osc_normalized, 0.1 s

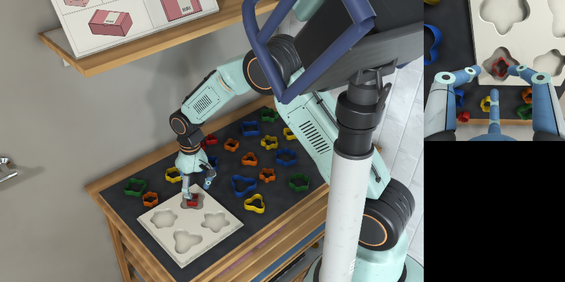R 496 108 930, -2 -1 -100, 49 87 -2, 55, tips 0 -36 147, 30 18 146, -30 18 147. Base. Camera -254 628 1823, 62 -49 -62, -64 -77 -3

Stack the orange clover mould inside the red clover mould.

[0.051, -0.111, 0.006, 0.001, 0.002, -0.018, 0.20, 0.000, 0.000, 0.000, 0.000, 0.000, 0.000, 0.000, 0.000, 0.000, 0.000, 0.000, 0.000]
